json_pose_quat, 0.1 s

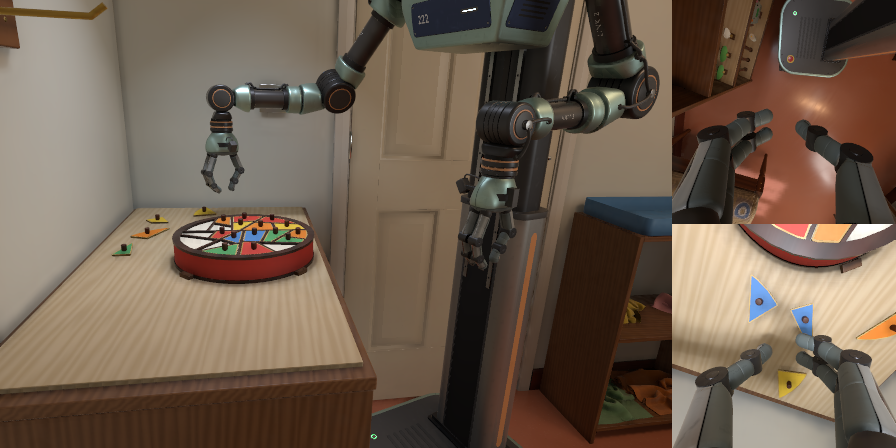R 479 -447 120, 0 1 -100, 98 19 0, 25, tips 0 -22 146, 12 21 146, -12 21 146. L 179 231 108, 0 0 -100, -100 -4 0, 25, tips 0 21 145, 12 -20 147, -12 -20 147. Base. Camera 768 755 382, -45 -84 -29, -89 46 3
{"right": {"position": [0.479, -0.447, 0.120], "rotation": [0.003, -0.638, -0.770, -0.004], "gripper": 0.025, "thumb": [0.000, -0.022, 0.146], "index": [0.012, 0.021, 0.146], "middle": [-0.012, 0.021, 0.146]}, "left": {"position": [0.179, 0.231, 0.108], "rotation": [0.000, 0.720, -0.694, 0.000], "gripper": 0.025, "thumb": [0.000, 0.021, 0.145], "index": [0.012, -0.020, 0.147], "middle": [-0.012, -0.020, 0.147]}, "base": [0.000, 0.000, 0.000]}

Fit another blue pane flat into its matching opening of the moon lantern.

{"right": {"position": [0.492, -0.456, 0.118], "rotation": [0.000, -0.634, -0.774, -0.002], "index": [0.012, 0.021, 0.147], "middle": [-0.012, 0.021, 0.147]}, "left": {"rotation": [0.000, 0.720, -0.694, 0.001], "gripper": 0.024, "middle": [-0.012, -0.021, 0.147]}}
